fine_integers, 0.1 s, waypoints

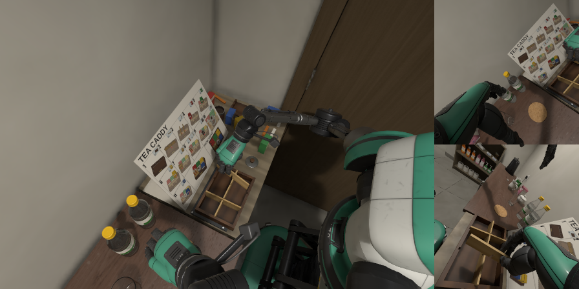R 447 -127 127, 4 4 -100, 28 96 5, 2, tips 15 37 124, 24 54 125, 7 54 125, -10 41 60, -22 40 55. L 429 205 311, 0 0 -100, -96 27 0, 96, tips 15 12 123, 21 -106 124, 4 -106 125, -13 -107 122, -28 -104 102. Base. Camera 346 254 848, 21 -53 -82, -90 -42 4
44712,-12673,12665,4349,30732,747,182,1523,3716,12374,2425,5356,12546,656,5440,12518,-1028,4123,6049,-2157,4041,5489,42925,20469,31080,-18941,25011,39,9600,1508,1200,12308,2109,-10567,12423,397,-10620,12530,-1254,-10690,12154,-2814,-10438,10222,0,0,0

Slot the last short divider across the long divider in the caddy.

44395,-11054,11065,592,31140,859,6,1657,4142,12254,2334,5087,12460,635,5305,12463,-1000,4100,6076,-2118,4034,5481,42911,20370,31058,-18943,25017,32,9600,1503,1196,12309,2111,-10564,12424,394,-10617,12530,-1257,-10692,12153,-2816,-10436,10223,-29,2,0
